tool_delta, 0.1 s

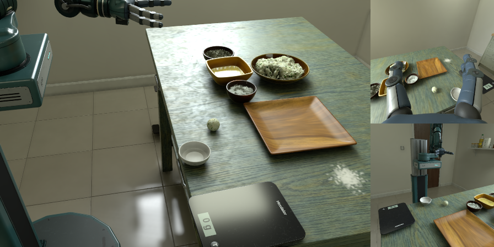R -56 298 856, 99 7 -13, -13 1 -99, 106, tips 0 -63 122, 10 62 123, -10 62 123. Camera 648, 0 60 80, 100 0 0

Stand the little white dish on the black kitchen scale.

R486507505499495500498t500505500i500498500m500498500
